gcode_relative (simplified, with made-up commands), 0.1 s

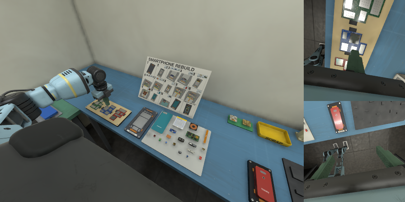R 335 -384 1142, 0 0 -100, 0 -100 0, 110. L 461 531 888, 0 0 -100, 100 -3 -1, 0. Base. Head 29 43. Camera 154 40 1381, 64 35 -68, 48 -88 0

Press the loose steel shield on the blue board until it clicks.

T2 G91 G1 X2.9 Y-3.0 Z8.6 A0.0 B0.0 C0.0 S40.0
